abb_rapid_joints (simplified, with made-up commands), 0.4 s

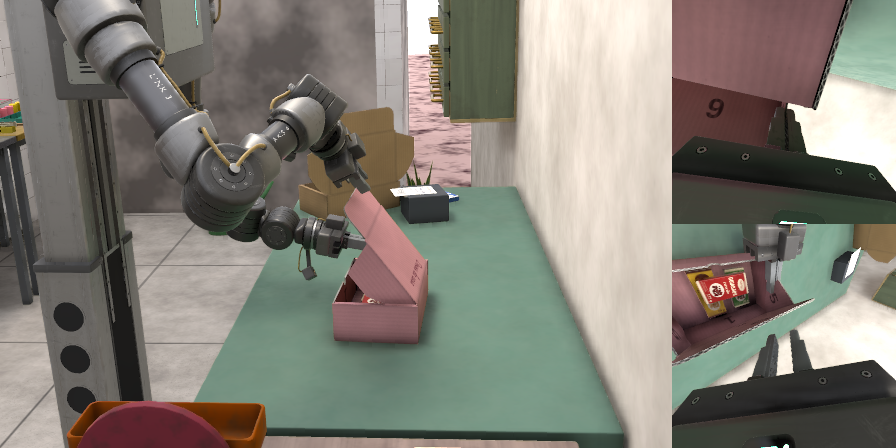R joints 36 22 -54 117 -62 -45 130, 447 15 274, 34 63 -70, -23 78 58, 18. L joints -11 3 -38 81 37 8 8, 463 122 108, 98 -3 -17, 3 100 -1, 2. Torso joints 924. Base. Camera 625 -1441 654, -15 94 -30, 99 14 -4
T_ROB_R: MoveAbsJ [35.9,21.8,-53.5,116.7,-61.7,-44.7,129.9], v10, fine, tool0;
T_ROB_R: g_MoveTo 18.1;
T_ROB_L: MoveAbsJ [-10.7,3.2,-37.7,81.5,36.6,7.7,8.4], v10, fine, tool0;
T_ROB_L: g_MoveTo 1.9;
Set_torso [923.6];
Set_base [0.0,0.0,0.0];

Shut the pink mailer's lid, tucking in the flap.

T_ROB_R: MoveAbsJ [29.1,22.5,-54.2,118.5,-52.6,-49.4,119.0], v80, fine, tool0;
T_ROB_L: MoveAbsJ [-10.7,3.1,-37.7,81.4,36.7,7.8,8.5], v10, fine, tool0;
T_ROB_L: g_MoveTo 0.1;
